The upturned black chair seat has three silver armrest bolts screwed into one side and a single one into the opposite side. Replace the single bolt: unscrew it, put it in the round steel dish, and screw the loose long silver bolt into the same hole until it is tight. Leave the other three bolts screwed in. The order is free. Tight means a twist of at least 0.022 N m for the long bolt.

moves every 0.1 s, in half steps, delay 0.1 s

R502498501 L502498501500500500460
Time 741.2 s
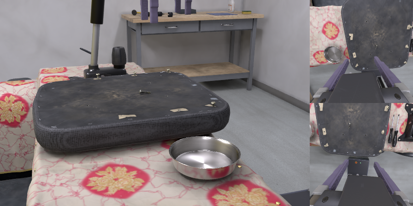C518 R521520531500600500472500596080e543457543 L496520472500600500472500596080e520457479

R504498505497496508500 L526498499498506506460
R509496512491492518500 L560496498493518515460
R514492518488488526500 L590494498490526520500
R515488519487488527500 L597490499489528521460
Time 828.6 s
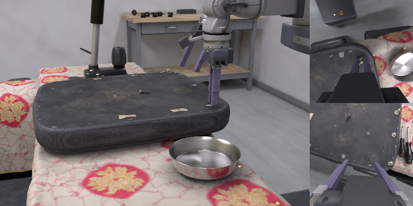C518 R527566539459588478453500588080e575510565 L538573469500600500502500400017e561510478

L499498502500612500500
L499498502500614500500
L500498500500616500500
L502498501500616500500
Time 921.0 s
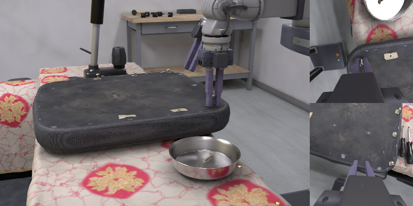C518 R527567539458588478453500588022e575511565 L537574469500600500400500495012e561511478

L500498500500618500500
L500498500499618502500
L500498500499616502500
L500498500500616500500
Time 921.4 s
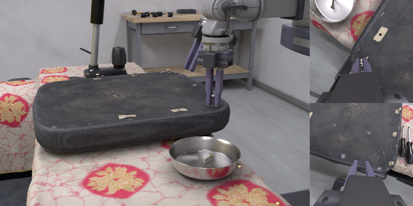C518 R527567539458588478453500588022e575511565 L538574469499600500430500571012e561511478

L500498500498614499500
L500498500498616499500
L500498500500616500500
L499498502500616500500
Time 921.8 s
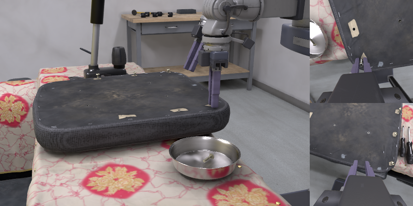C518 R527567539458588478453500588022e575511565 L538574469500600500505500600012e561511478

L499498502500616500500
L500498500499616502500
L502498501500616500500
L502498501500616500500
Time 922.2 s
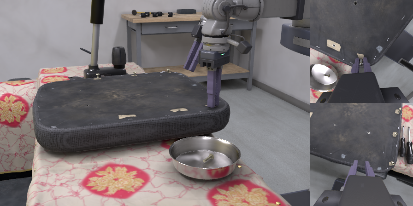C518 R527567539458588478453500588022e575511565 L538574469500600500577500564012e561511478

L500498503500616500500
L499498502499616502500
L502498501499616502500
L502498501500618500500
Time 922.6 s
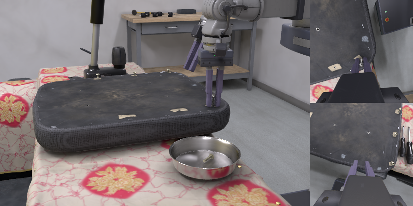C518 R527567539458588478453500588022e575511565 L537574469500600500599500486012e561511479

L502498501500616500500
L502498501500610500500
L502498501500570500500
L502498501500526500500
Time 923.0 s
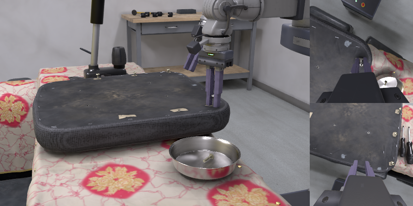C518 R527567539458588478453500588022e575511565 L537574469500600500560500420012e561511478

hold
hold
hold
hold
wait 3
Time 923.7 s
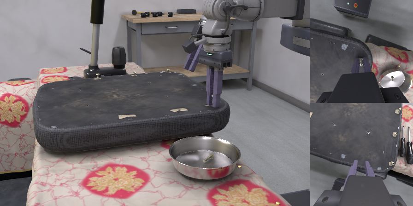C518 R527567539458588478453500588022e575511565 L537574469500600500556500417012e561511478

L503498502500498500506
L503498502500490500500
L502498501500452500500
L502498501500410500500
L502498501500388500500
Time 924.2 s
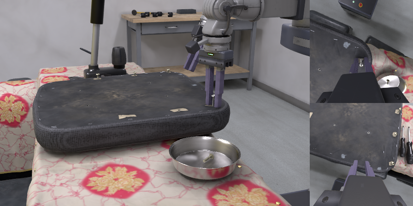C518 R527567539458588478453500588022e575511565 L538574469500600500580500440018e561511478

L499498502500386500500
L499498502500384500500
L500498500500384500500
L502498501500382500500
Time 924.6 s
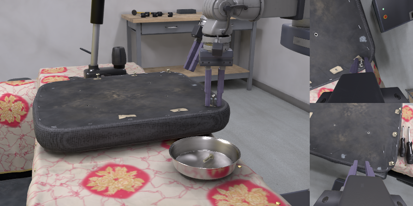C518 R527567539458588478453500588022e575511565 L538574469500600500598500518018e561511479

L500498500500382500500
L500498500500384500500
L500498500500386500500
L502498501500384500500
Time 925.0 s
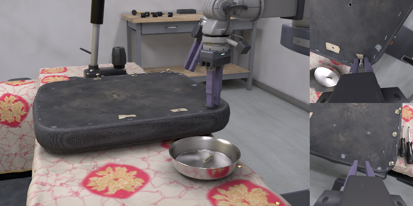C518 R527567539458588478453500588022e575511565 L538574469500600500553501585018e561511479

L502498501500384500500
L500498500500384500500
L500498500502384501500
L500498500502384501500
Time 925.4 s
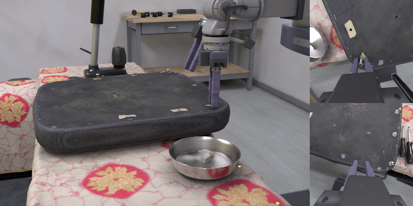C518 R527567539458588478453500588022e575511565 L538574469500600500472500596018e561511479

L502498501500384500500
L502498501500384500500
L500498500500384500500
L500498500502384501500
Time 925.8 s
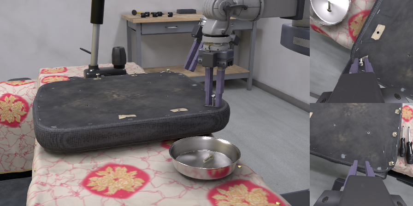C518 R527567539458588478453500588022e575511565 L538574469500600500410500544018e561511479

L500498500502384501500
L500498500500384500500
L500498500500384500500
L502498501500384500500
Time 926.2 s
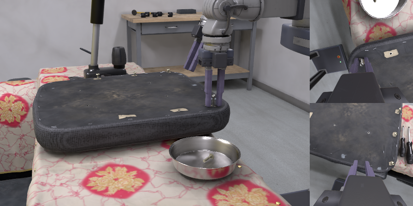C518 R527567539458588478453500588022e575511565 L538574469500600500407500463018e561511479

L502498501500384500500
L500498500500382500500
L500498500500386500500
L500498500500384500500
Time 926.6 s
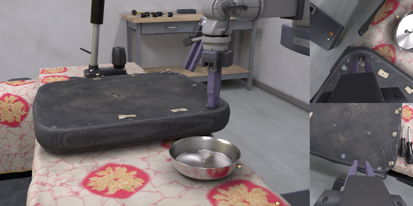C518 R527567539458588478453500588022e575511565 L538574469500600500464500407018e561511479

L502498501500390500500
L502498501499430502500
L500498500499474502500
L499498502
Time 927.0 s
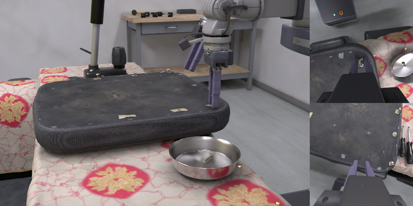C518 R527567539458588478453500588022e575511565 L538574469500600500516500401018e561511479

hold
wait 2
L502498501500502500492
L500498500500512500500
L500498500500550500500
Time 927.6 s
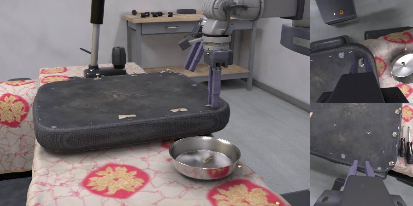C518 R527567539458588478453500588022e575511565 L538574469500600499513499401013e561511479

L500498503500590500500
L500498503500610500500
L500498503500616500497
L500498503500616500497
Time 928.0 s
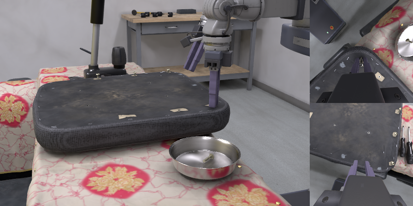C518 R527567539458588478453500588022e575511565 L538574469499600500445499417013e561511479

L500498503500616500497
L500498503498618499497
L500498503498616499497
L500498503500618500497
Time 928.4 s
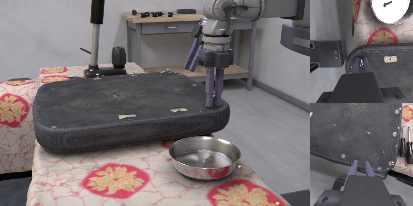C518 R527567539458588478453500588022e575511565 L538574469500600499401499485013e561511479

L502498504501618498497
L502498504500616500497
L502498504500614500505
L502498504500616500500
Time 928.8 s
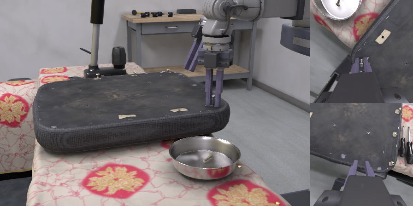C518 R527567539458588478453500588022e575511565 L537574469499600500422499563012e561511478

L503498502498618499500
L503498502498616499500
L503498502500616500500
L503498502500618500500
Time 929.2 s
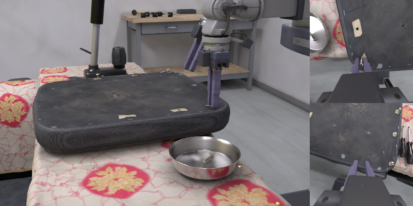C518 R527567539458588478453500588022e575511565 L537574469500600500494500600012e561511478

L503498502500618500500
L503498502498616499500
L503498502498616499500
L502498501500616500500
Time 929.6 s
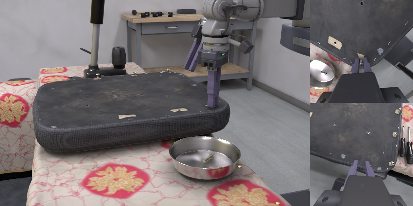C518 R527567539458588478453500588022e575511565 L537574469500600500570500571012e561511479

L502498501500616500500
L502498501500616500500
L502498501499618502500
L502498501499616502500
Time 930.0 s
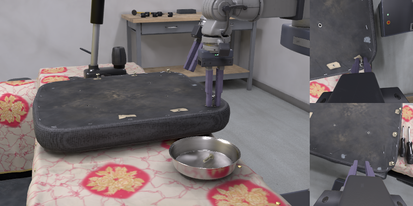C518 R527567539458588478453500588022e575511565 L538574469500600500600500495012e561511479

L502498501500614500500
L502498501500618500500
L502498501500610500500
L500498500500568500500
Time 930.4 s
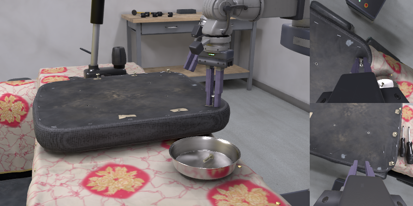C518 R527567539458588478453500588022e575511565 L538574469500600500565500424012e561511479

L500498500500528500500
hold
hold
hold
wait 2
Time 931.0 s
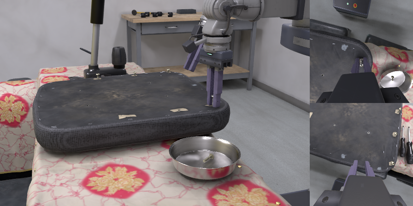C518 R527567539458588478453500588022e575511565 L538574469500600500555500417012e561511479

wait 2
L499498502500498500510
L499498502500488500506
L499498502500450500500
L500498500500410500500
L500498500500388500500
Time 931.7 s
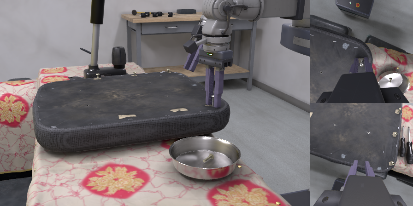C518 R527567539458588478453500588022e575511565 L537574469500600500574500432022e561511479

L500498500500384500500
L500498500500384500500
L502498501500384500500
L502498501500384500500
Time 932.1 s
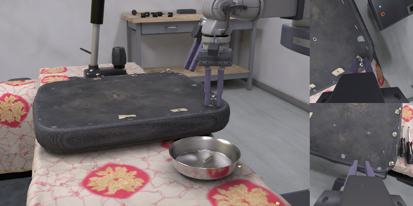C518 R527567539458588478453500588022e575511565 L537574469500600500600500508018e561511479

L500498500500384500500
L500498500500384500500
L500498500500382500500
L502498501500382500500
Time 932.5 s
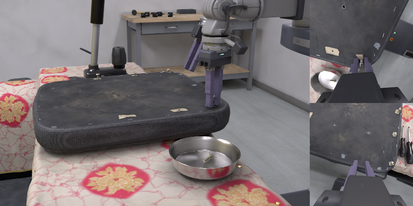C518 R527567539458588478453500588022e575511565 L537574469500600500561500579018e561511479

L502498501500384500500
L500498500500384500500
L500498500500384500500
L500498500500384500500
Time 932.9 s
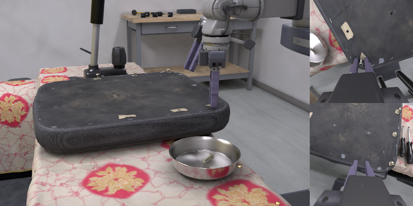C518 R527567539458588478453500588022e575511565 L537574469500600500482500598018e561511479

L502498501502384501500
L500498500502384501500
L500498500500384500500
L500498500500382500500
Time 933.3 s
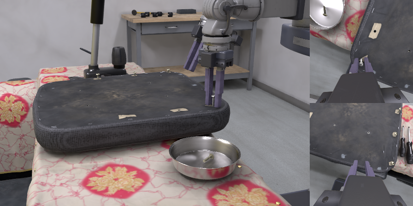C518 R527567539458588478453500588022e575511565 L537574469500600500415500553018e561511478

L502498501500384500500
L502498501500384500500
L500498500500384500500
L500498500500386500500
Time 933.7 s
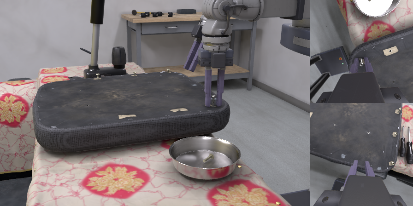C518 R527567539458588478453500588022e575511565 L538574469500600500404500473018e561511479

L500498500500384500500
L502498501500382500500
L502498501499382502500
L500498500499384502500
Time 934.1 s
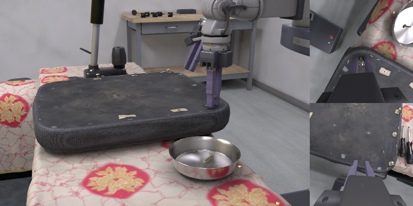C518 R527567539458588478453500588022e575511565 L538574469500600500456500410018e561511479

L499498502500392500500
L500498500502430501500
L502498501500472500500
hold
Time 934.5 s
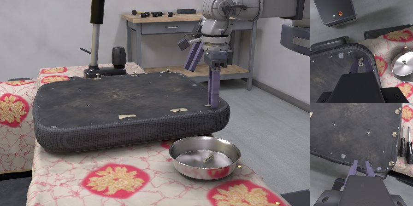C518 R527567539458588478453500588022e575511565 L537574469500600500516500401018e561511478

hold
L500498500500504500492
L500498500500512500500
L500498500500550500500
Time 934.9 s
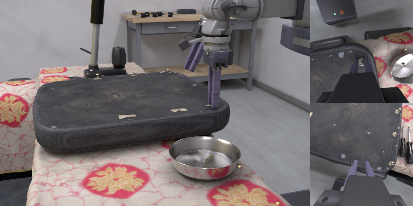C518 R527567539458588478453500588022e575511565 L538574469500600500515500401018e561511479

L500498500500590500500
L499498502500610500500
L499498502500616500500
L499498502500616500497
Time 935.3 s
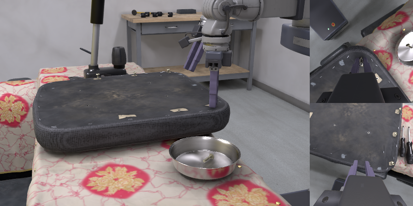C518 R527567539458588478453500588022e575511565 L538574469500600500454500411013e561511479

L502498501500616500497
L502498501500616500497
L499498502500616500497
L499498502500618500500
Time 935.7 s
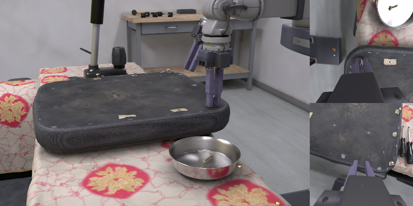C518 R527567539458588478453500588022e575511565 L538574469500600500403500475012e561511479

L500498503500616500500
L502498501500616500500
L502498501500616500500
L502498501500614500500
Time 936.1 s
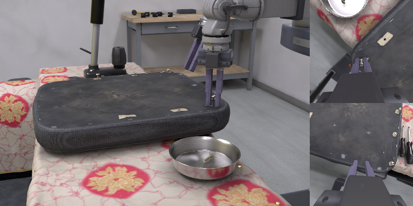C518 R527567539458588478453500588022e575511565 L537574469500600500416500555012e561511478

L502498501500618500500
L500498500498616499500
L499498502498618499500
L500498503500616500500
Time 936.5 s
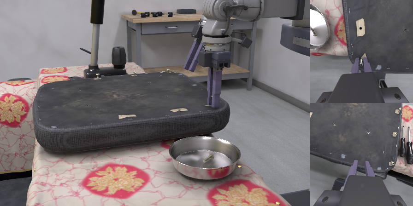C518 R527567539458588478453500588022e575511565 L537574469500600500484500599012e561511479

L502498501500616500500
L500498500500616500500
L500498500500618500500
L502498501499618502500
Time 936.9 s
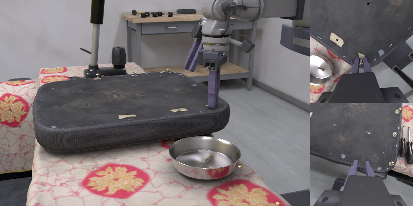C518 R527567539458588478453500588022e575511565 L537574469500600500563500578012e561511478

L502498501499616502500
L502498501500616500500
L500498500500616500500
L500498500500616500500
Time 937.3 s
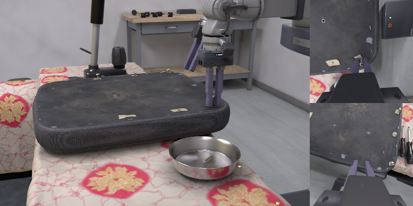C518 R527567539458588478453500588022e575511565 L538574469500600500600500506012e561511478

L500498500500618500500
L499498502500616500500
L500498503499608502500
L502498501499570502500
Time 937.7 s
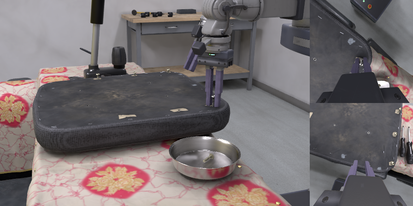C518 R527567539458588478453500588022e575511565 L537574469500600500572500430012e561511478

L500498500500528500500
hold
hold
L502498501500496500506
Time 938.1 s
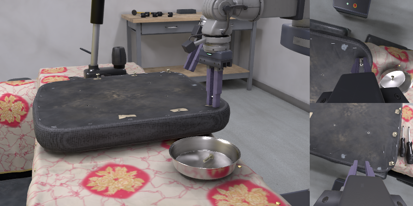C518 R527567539458588478453500588022e575511565 L537574469500600500555500417012e561511478

L500498503500488500500
L499498502500450500500
L500498500500410500500
L500498500500388500500
